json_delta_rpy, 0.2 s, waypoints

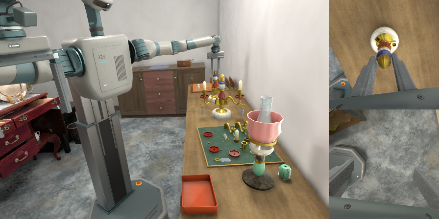R 454 -477 442, 0 0 -100, 0 -100 0, 128. L 261 900 242, 0 0 -100, 94 35 -1, 33. Base. Camera 928 -608 594, -59 72 -37, 79 60 -9

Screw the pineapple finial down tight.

{"right": {"position": {"x": -0.1, "y": -0.3, "z": -0.2}, "rotation": {"roll": 0.1, "pitch": 0.0, "yaw": 0.0}}, "left": {"position": {"x": 0.1, "y": 0.6, "z": -0.1}, "rotation": {"roll": 0.0, "pitch": -0.2, "yaw": 39.5}}}
